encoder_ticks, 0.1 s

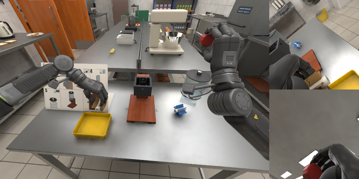R joints 52 44 -36 127 -38 -51 75, 546 -204 449, 100 1 1, -1 0 100, 33, tips 15 23 124, 22 72 126, 4 71 126, -12 64 122, -28 66 109. L joints 84 54 -71 87 118 -81 -59, 484 224 165, -3 -5 -100, 3 100 -5, 12, tips 17 -35 122, 20 -62 125, 4 -61 124, -12 -62 121, -28 -60 109. Torso joints 241. Base. Head 5 34. Camera 125 8 560, 77 7 -63, 9 -100 -1
2636,2554,1643,3497,1612,1469,2901,33,15,23,124,22,72,126,4,71,126,-12,64,122,-28,66,109,3009,2660,1238,3037,3393,1131,1374,12,17,-35,122,20,-62,125,4,-61,124,-12,-62,121,-28,-60,109,241,0,0,2048,2107,2437

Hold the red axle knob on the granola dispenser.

2642,2564,1647,3494,1624,1473,2904,18,19,57,111,20,48,118,5,58,121,-12,64,122,-28,66,109,2954,2727,1236,3061,3410,1148,1324,0,16,-57,114,20,-43,118,5,-54,121,-12,-58,120,-27,-59,109,242,0,0,2048,2107,2437
